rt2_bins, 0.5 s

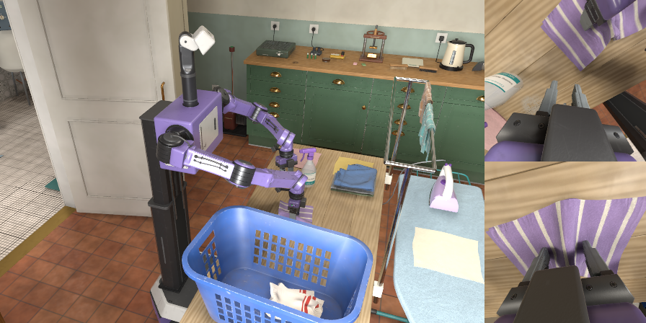R 525 22 818, 0 0 -100, -2 -100 0, 67. L 448 179 918, 9 -10 -99, -72 -69 0, 31. Base. Camera 761 -1435 2032, -27 80 -53, 95 31 -1

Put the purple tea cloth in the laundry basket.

0 128 128 127 128 128 128 92 128 128 128 128 128 128 171 128 128 128
